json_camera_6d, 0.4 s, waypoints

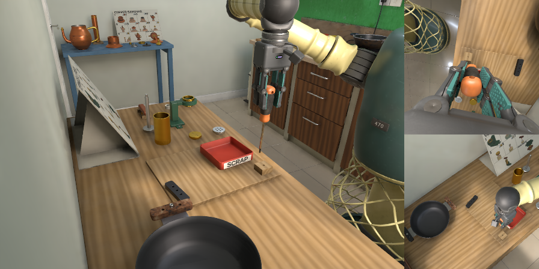R 173 -95 795, -1 88 47, -94 15 -32, 31. Base. Camera 531, 0 -89 -46
{"arm": {"position": [0.173, -0.095, 0.795], "rotation": [0.352, 0.445, -0.823, -0.936, 0.155, -0.317], "gripper": 0.031}, "base": [0.000, 0.000, 0.000]}

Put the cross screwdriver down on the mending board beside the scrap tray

{"arm": {"position": [0.189, -0.083, 0.820], "rotation": [0.258, 0.456, -0.852, -0.966, 0.115, -0.231], "gripper": 0.000}, "base": [0.000, 0.000, 0.000]}
